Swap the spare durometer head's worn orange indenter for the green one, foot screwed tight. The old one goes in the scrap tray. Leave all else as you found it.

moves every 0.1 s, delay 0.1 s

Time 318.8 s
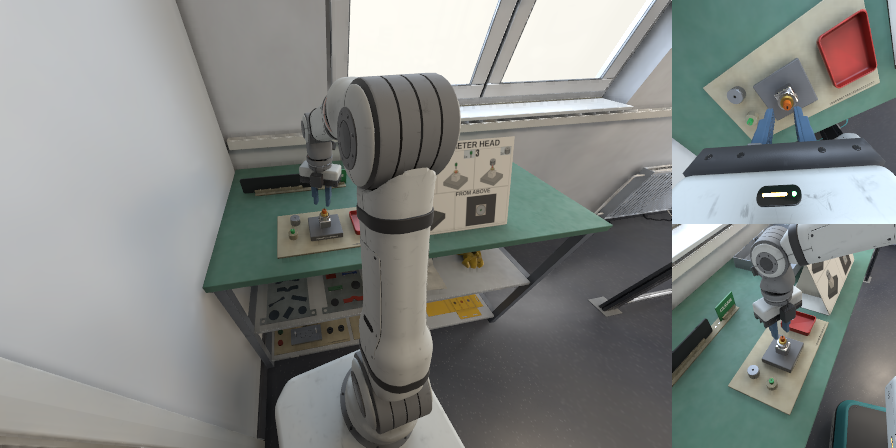C543 R489609391500600500597500475028e515522307

R501501500
hold
hold
R500505500500500500495
R500509500
R500514500
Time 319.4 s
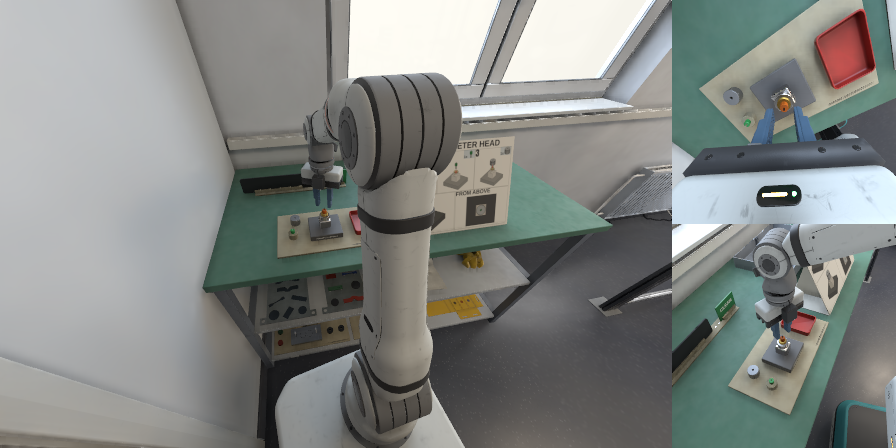C543 R490611391500600500597500475024e515522307

R500515500
R500512500
R500507500
R500503500
hold
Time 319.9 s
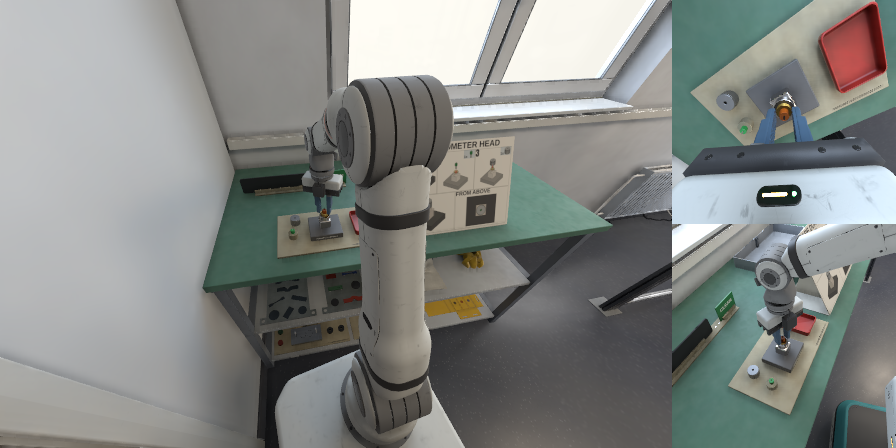C543 R490617391500600500597500475023e514523309

hold
R500500500500500500477
hold
hold
hold
hold
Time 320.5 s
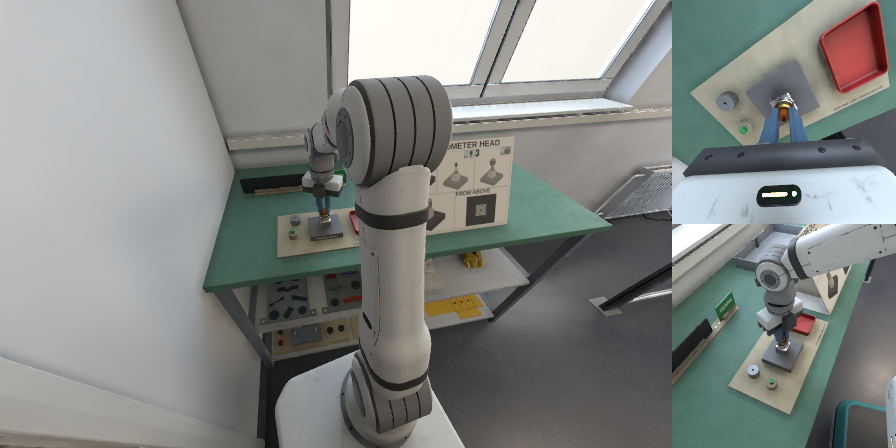C543 R490618391500600500597500475013e514523309

hold
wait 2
R500493499
R501486500
R504480501
R511479502
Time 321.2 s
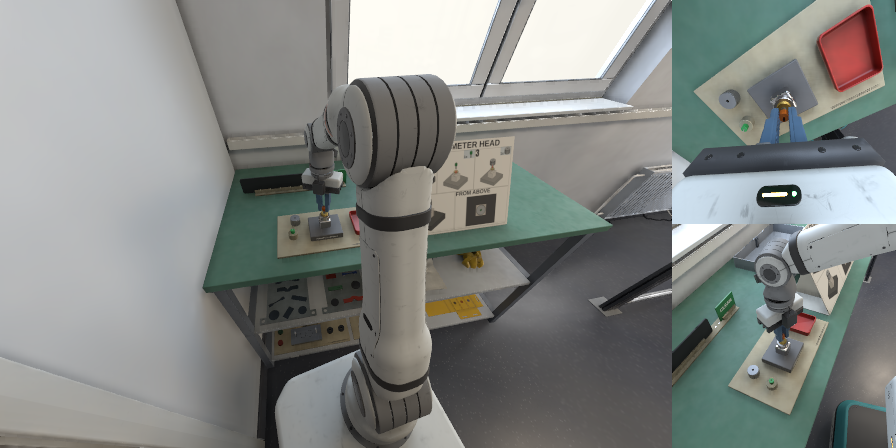C543 R490614391500600500597500475013e514523308

R528484506504500499500
R542492510507500498500
R550499513511500497500
R551505514513500496500
R546516512515500495500
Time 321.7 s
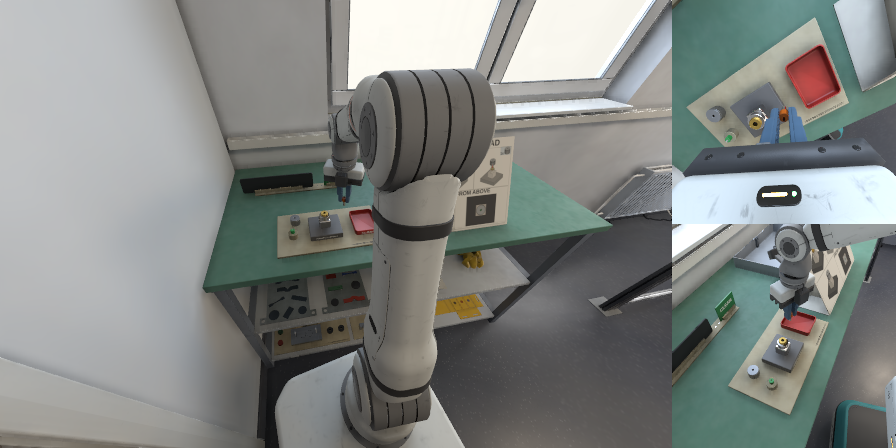C543 R509609396502599512597501475013e519521303

R538525511516500495500
R524529508516500495500
R512526505514500496500
R504519503511500497500
R501512502508500498500
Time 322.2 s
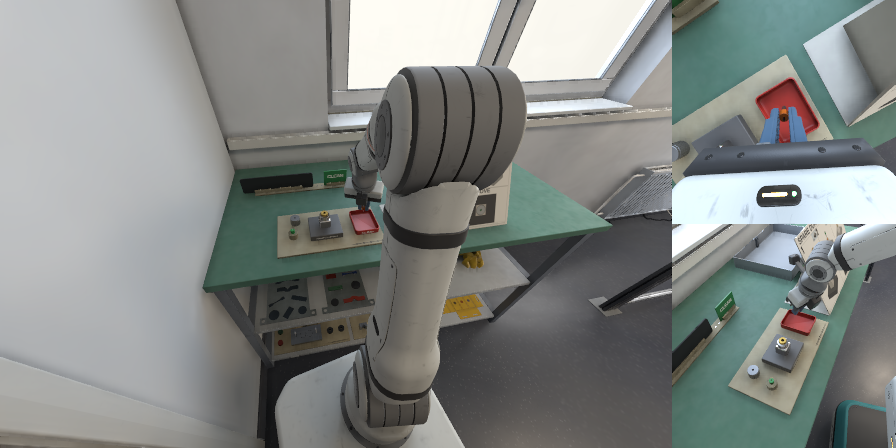C543 R523622401510591539597500475013e522520300

R499506500
hold
R500500500
hold
R500500500
R500505500
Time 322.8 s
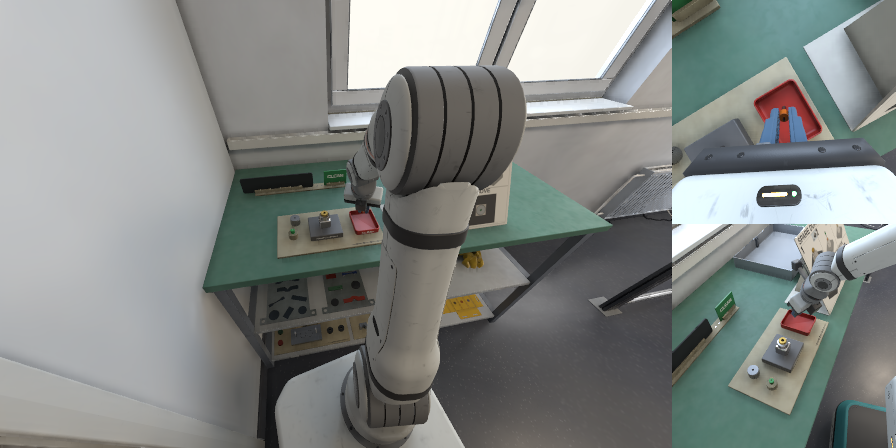C543 R523624401511590542597500475013e522519300

R500510500
R500514500
R500514500
R500512499500499500500
R500508500500499500516
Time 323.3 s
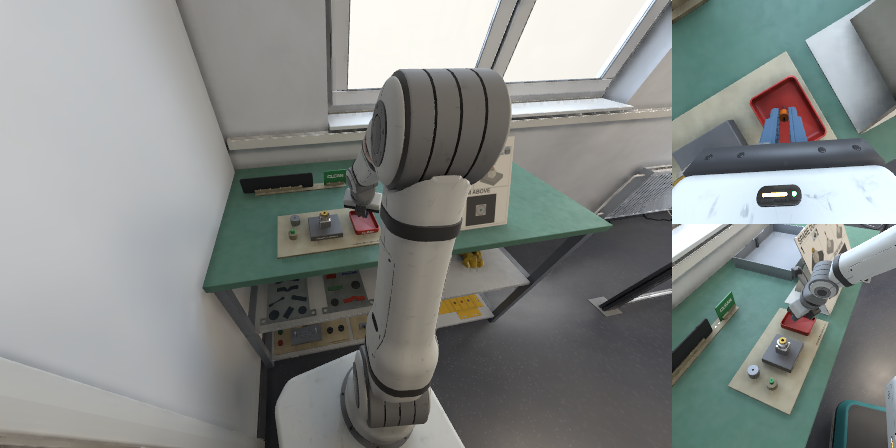C543 R523630401511590542597500475013e522520303

R500503500
hold
hold
hold
hold
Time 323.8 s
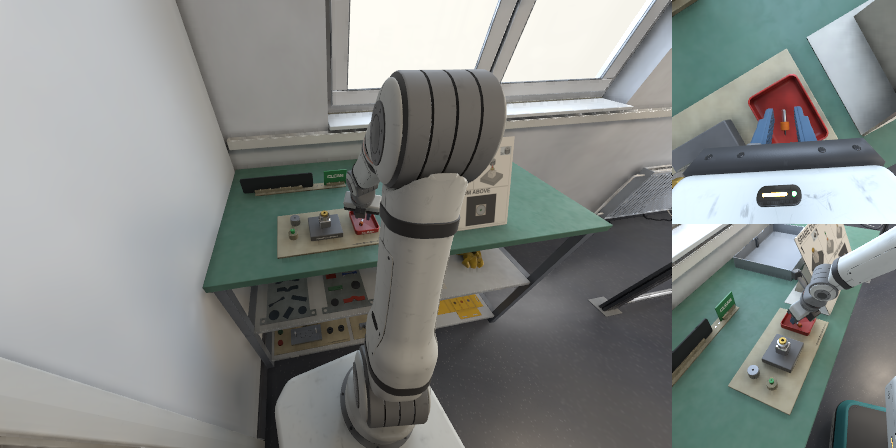C543 R523631401511590542597500476029e522521304

hold
R500493500
R499484499499500500500
R494471497496500501500
R485463495493500502500
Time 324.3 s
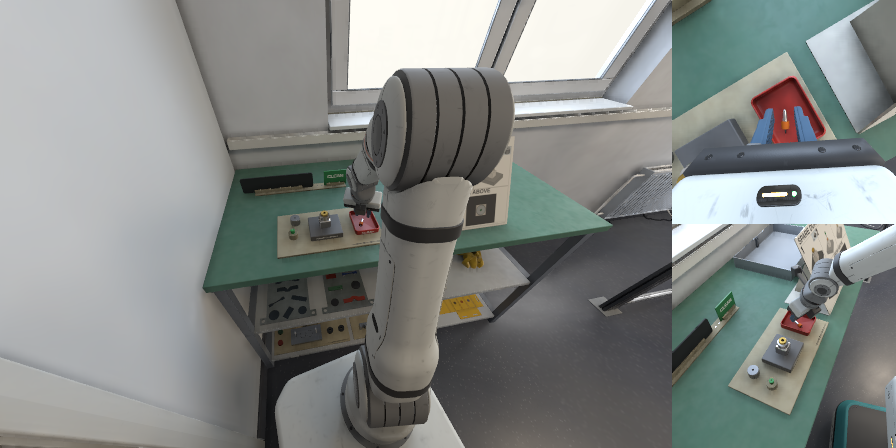C543 R522624401510591540597500475029e522520300

R471465491490500503500
R458474487488500503500
R450484485487500503500
R447493483487501504500
R446498483487501504500
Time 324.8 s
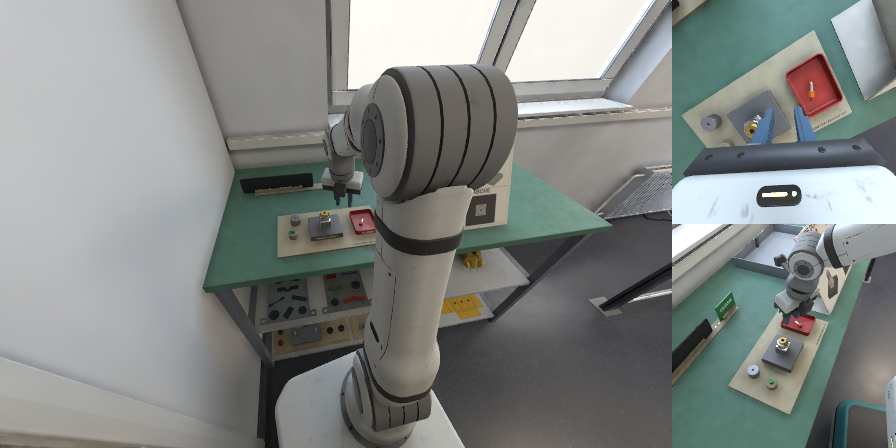C543 R500612394505598520597500475029e518519299

R446501483487500503500
R446502484488500503500
R447504484490500503500
R450509486493500503500
R456516488
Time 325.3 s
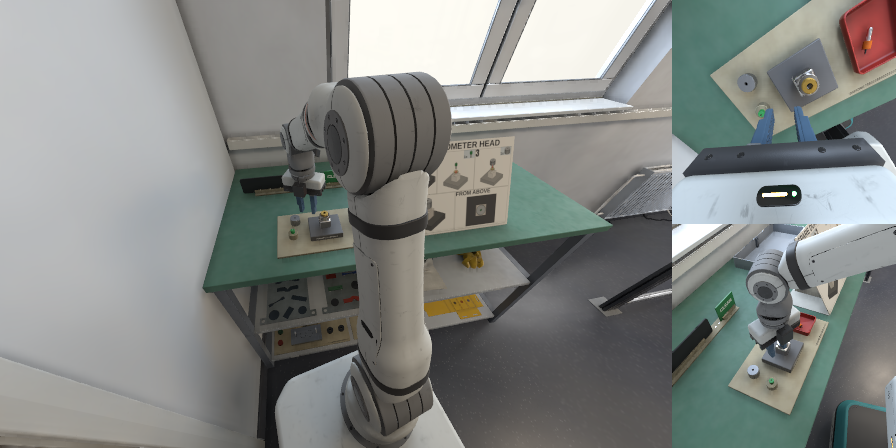C543 R472613385501600501597500475029e510522306

R470523491
R483525495
R493520498
R498512500
R500505499
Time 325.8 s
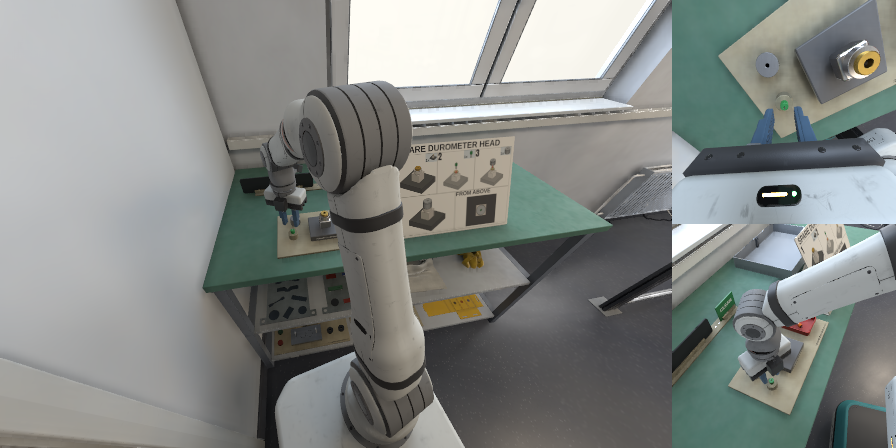C543 R463623382500600500597500475029e505524309

hold
R500500500
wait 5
R500504500499500500495
R500509500
R500514500
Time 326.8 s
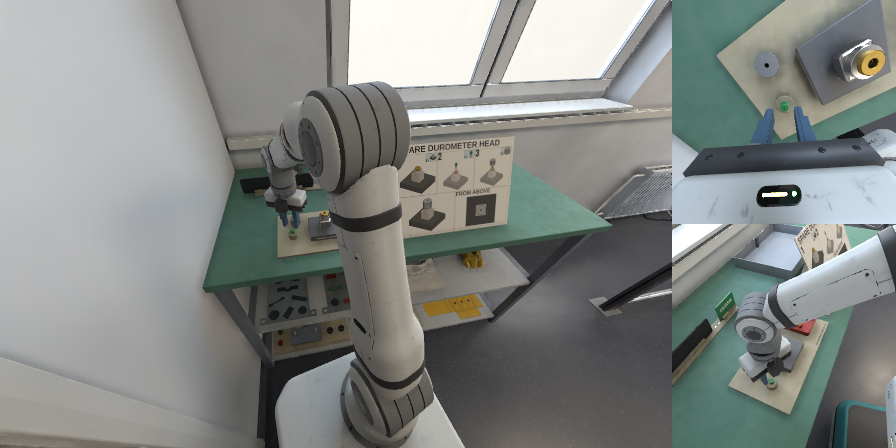C543 R463625382500600500597500475029e504525311

R501516499
R500513500
R500508500
R500503500
hold
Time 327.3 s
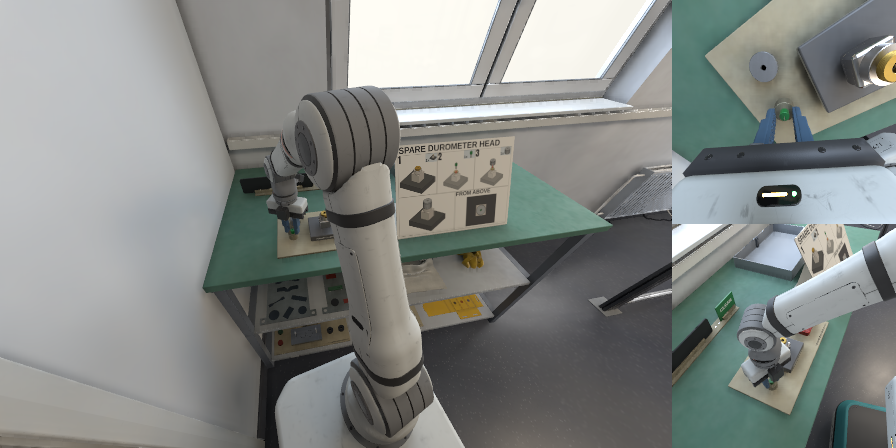C543 R463632382500600500597500475024e503526313

R500500500500500500477
hold
hold
hold
hold
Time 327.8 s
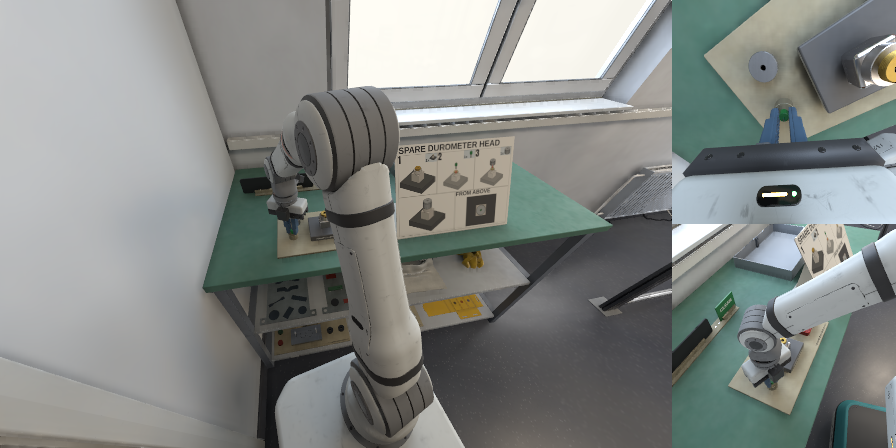C543 R463632382500600500597500475013e503526313

hold
R500493500
R500484500
R502471500
R505461501
R516457506
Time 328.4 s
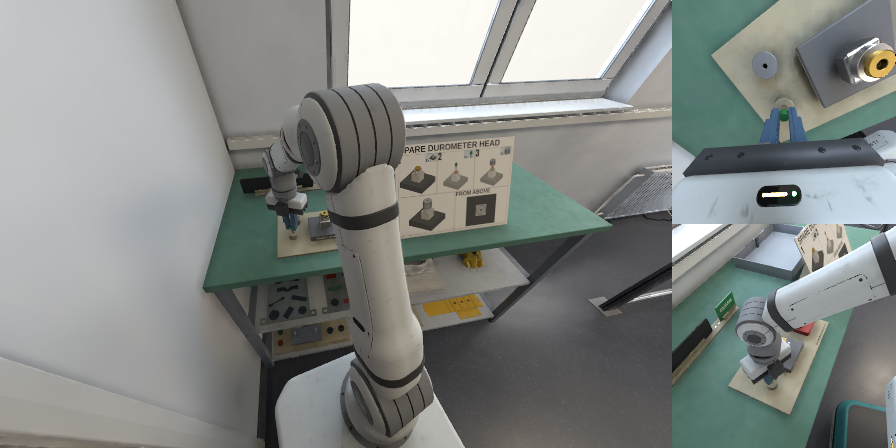C543 R464625382500600500597500475013e505525310

R529461510
R540473513
R545486515
R541497514
R533503511
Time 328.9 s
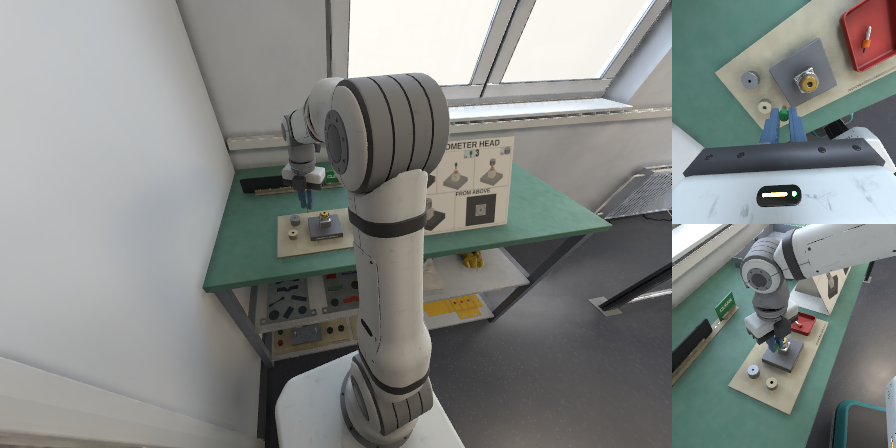C543 R482608389499600500597501475013e513522306

R520506506
R511506503
R504504501
hold
hold
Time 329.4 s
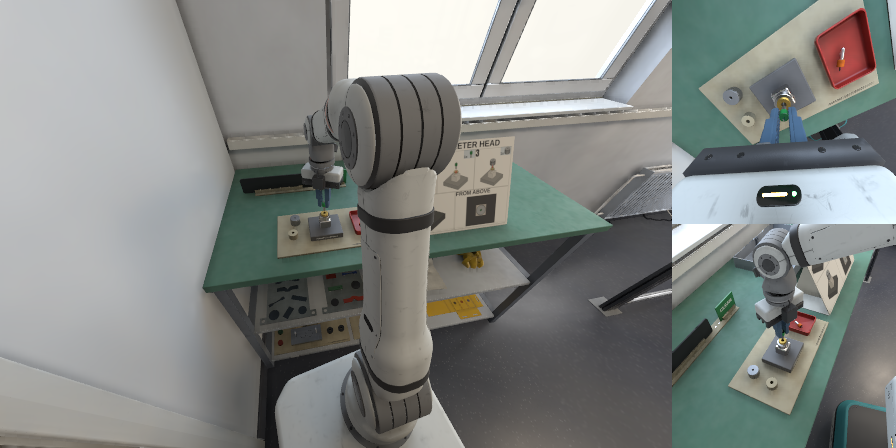C543 R490611391500600500597500475013e515522307

hold
R500500500
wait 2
R500501500
R500502501
R500503501
R500504500
R500505499
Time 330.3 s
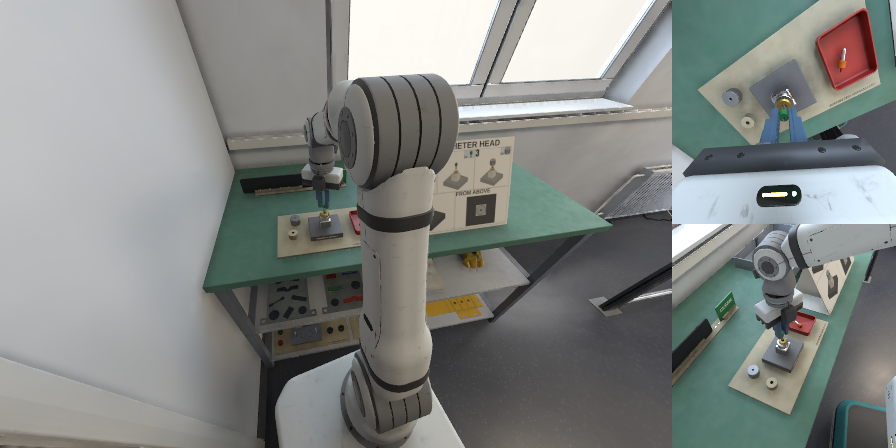C543 R490612391500600500597500475013e515522308

R500505500
R500504500
R500504500
R500505500
R500505500
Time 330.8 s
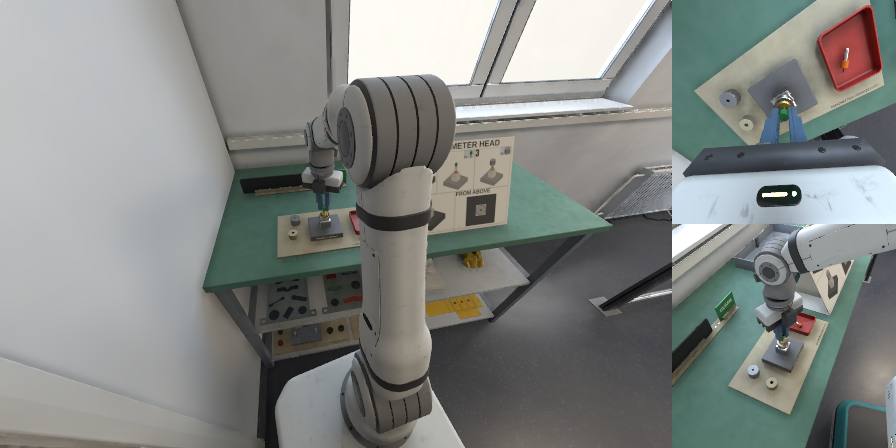C543 R490615391500600500597500475013e514523309

R500505500
R500505500
R500505500
R500505500
hold
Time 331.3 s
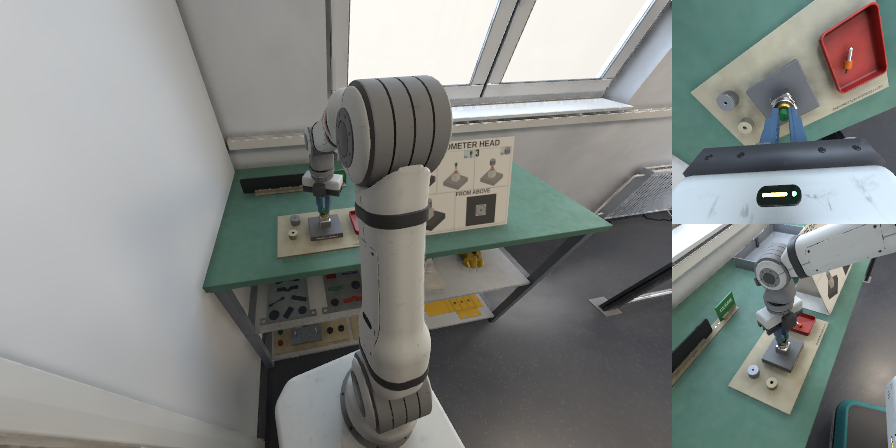C543 R490617391500600500597500475013e514523309

R500500500
R500500500500500500511
hold
hold
hold
hold
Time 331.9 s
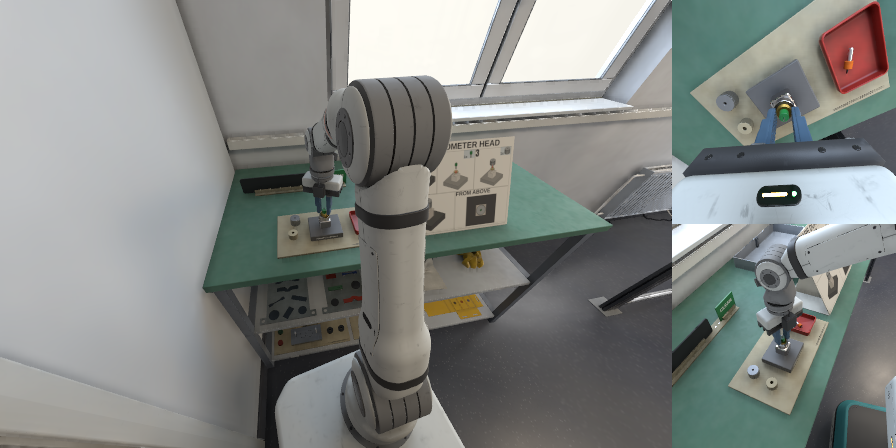C543 R490618391500600500597500475024e514523310

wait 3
R500493500500500500524
R499487500
R495483502500499500500
R488482504500498500500
R473486508500496500500
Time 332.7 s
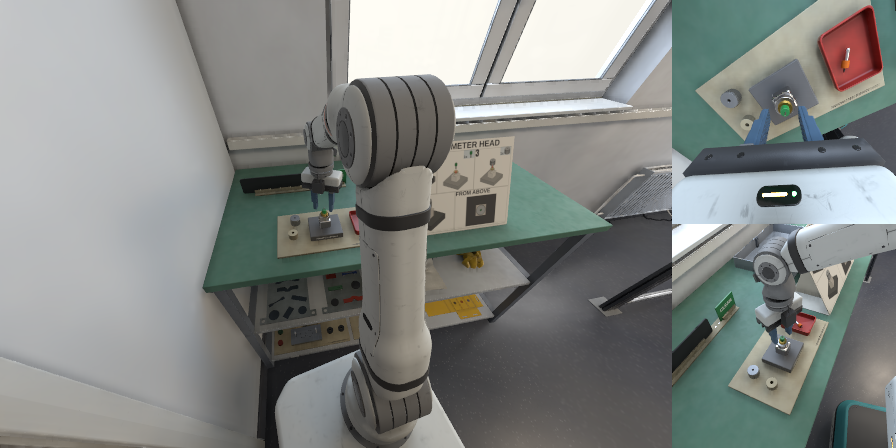C543 R488612392500600500597500476048e514523309

R461494512500495500500
R455505514500494500500
R456513514500494500500
R466523510500494500500
R478531507500494500500
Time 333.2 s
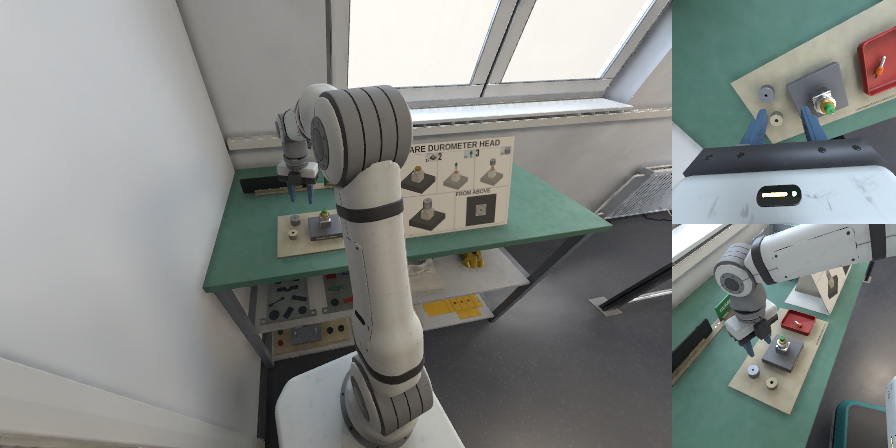C543 R469612397500600500599500485048e506527316

R489531504500494501500
R495526501500495501500
R498518500501497501500
R500511499501498500500
R500505500500499500500
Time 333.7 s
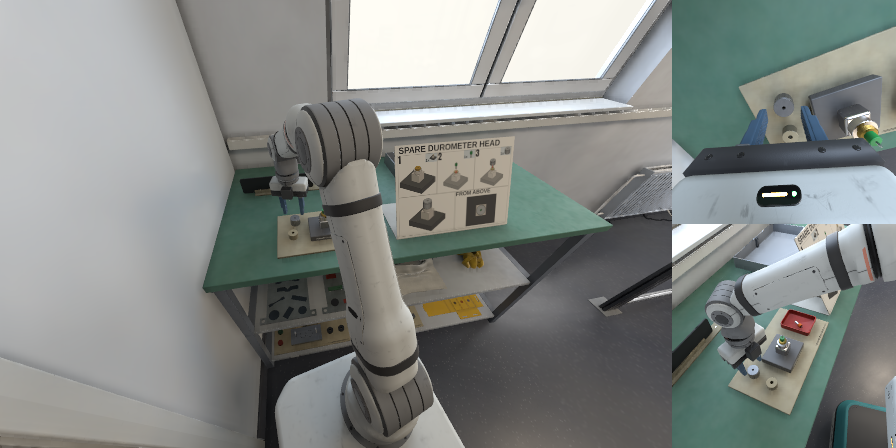C543 R463627399500600500600500494048e501532323

R500501500
hold
hold
hold
hold
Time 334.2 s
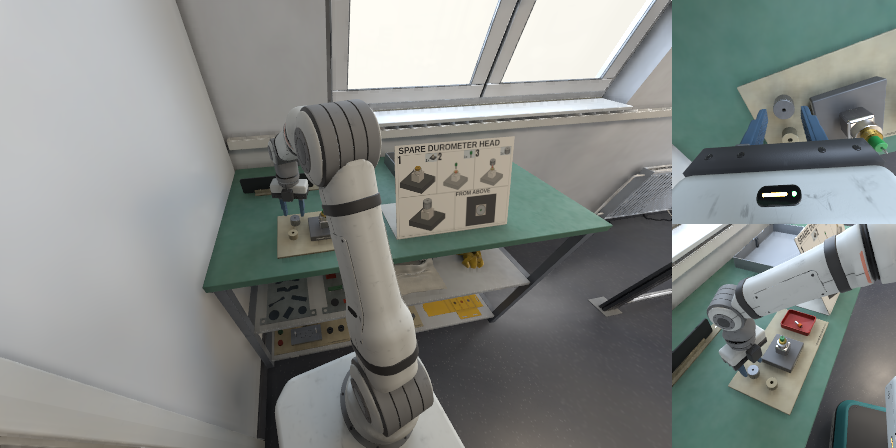C543 R463627399500600500600500495048e501532323

R500505500500500500496
R500511500
R500517500
R500519499
R500516499
R500510500
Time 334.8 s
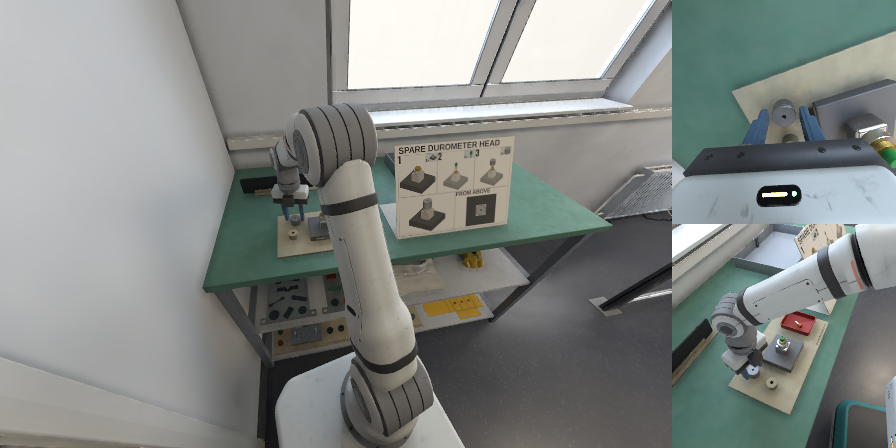C543 R463635399500600500600500495044e499534326

hold
hold
R500500500500500500460
R500500500500500500460
R500500500500500500460
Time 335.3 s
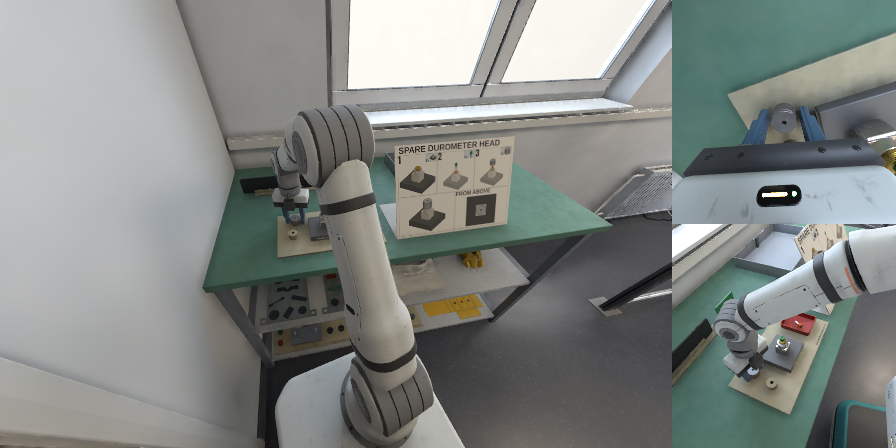C543 R463636399500600500600500495044e499534326

R500499500500500500460
R500499500500500500466
hold
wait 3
R500493499
R500485499
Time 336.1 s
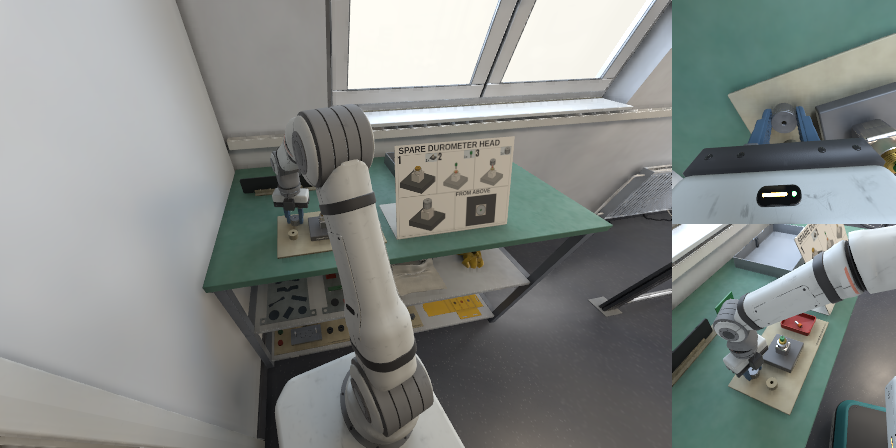C543 R463636399500600500600500495033e499534326

R501472500
R502462500
R507454498
R514453495
R526461492
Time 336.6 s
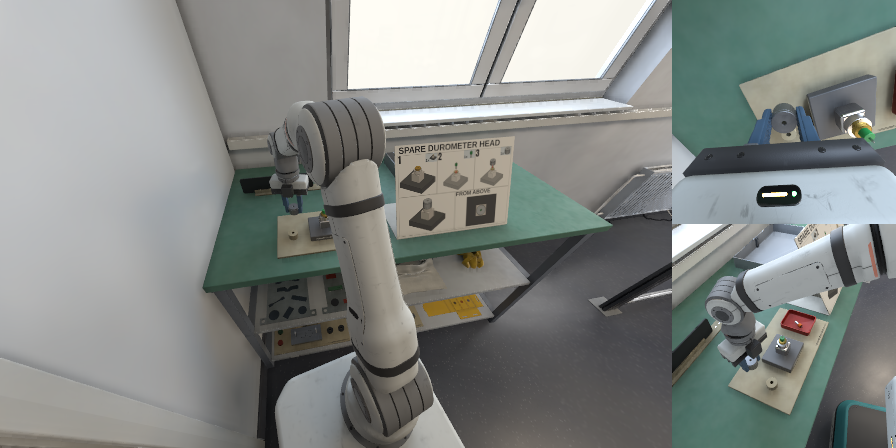C543 R465618399500600500600500495033e504528319

R535471489
R539483488
R539493487
R534500489
R526503492
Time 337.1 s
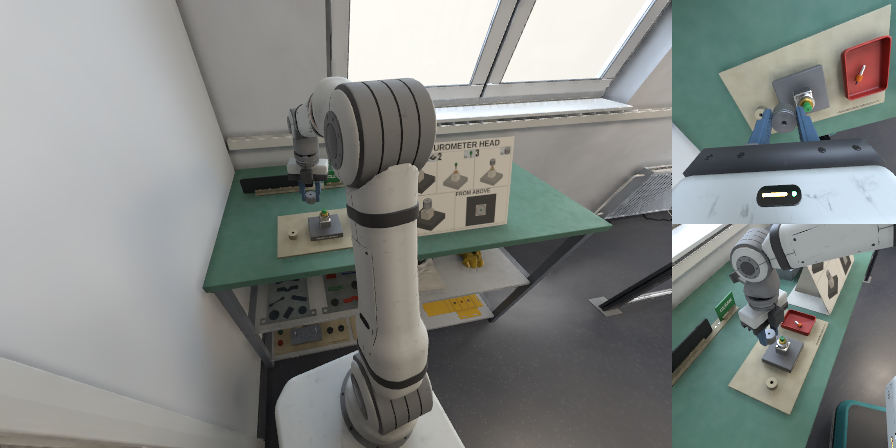C543 R484608393500600500600500495033e513523308

R515505495
R507506498
R503503499
hold
hold
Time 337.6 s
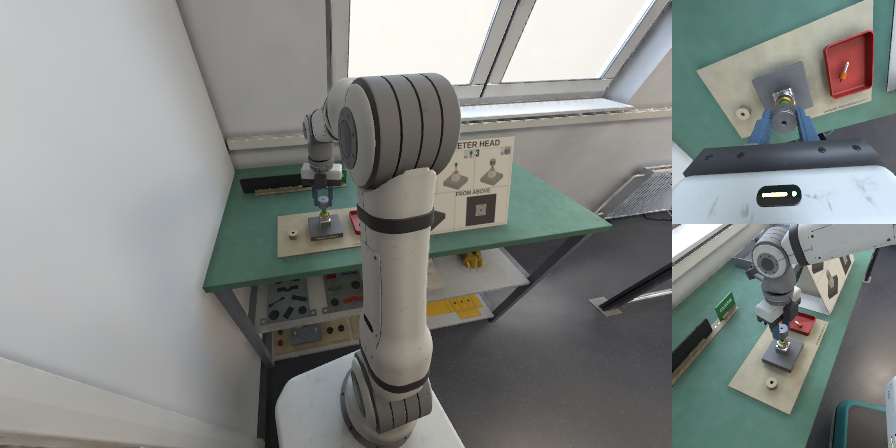C543 R490610391500600500600500495033e515522307

R500500500
hold
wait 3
R500504501
R500508501
R500512501
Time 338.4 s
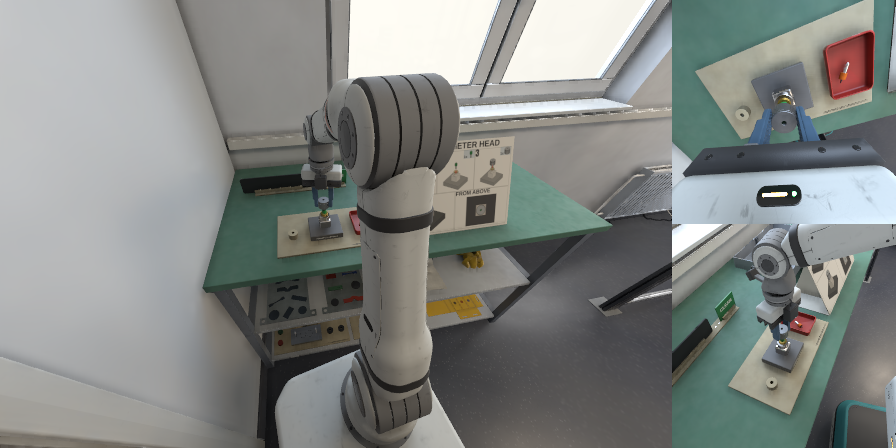C543 R490611392500600500600500495033e515522308

R500513500
R500512500
R500509500
R501506499
R500504500
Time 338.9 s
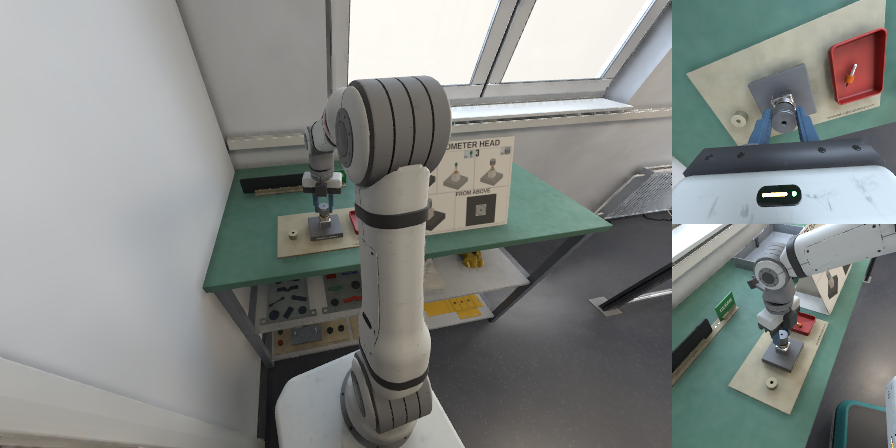C543 R490617392500600500600500495034e514523310

hold
hold
R501501499
R501500499
hold
hold
